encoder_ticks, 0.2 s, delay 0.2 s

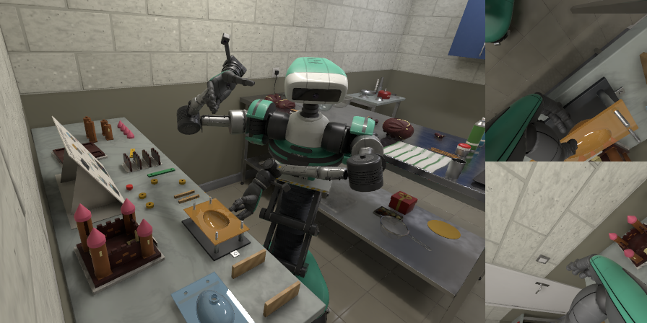R joints 95 55 -32 125 -119 83 -34, 495 -145 492, 62 78 -4, 73 -60 -33, 96, tips 15 -12 123, 21 106 124, 4 106 125, -13 107 122, -28 104 102. L joints 105 8 -110 119 34 -71 -81, 437 -144 57, 87 -49 -8, 7 -4 100, 16, tips 15 -31 124, 23 -62 125, 6 -62 125, -10 -40 62, -22 -40 57. Torso joints 207. Base. Camera 1169 172 658, -83 -33 -45, -40 91 7
3128,2676,1682,3465,698,2995,1664,96,15,-12,123,21,106,124,4,106,125,-13,107,122,-28,104,102,3238,2140,799,3402,2430,1237,1125,16,15,-31,124,23,-62,125,6,-62,125,-10,-40,62,-22,-40,57,207,0,0,2048

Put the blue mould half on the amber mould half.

3128,2676,1682,3464,698,2994,1663,96,15,-12,123,21,106,124,4,106,125,-13,107,122,-28,104,102,3239,2152,794,3462,2416,1196,1155,16,15,-30,124,23,-61,125,6,-61,125,-10,-40,65,-22,-39,59,207,0,0,2048
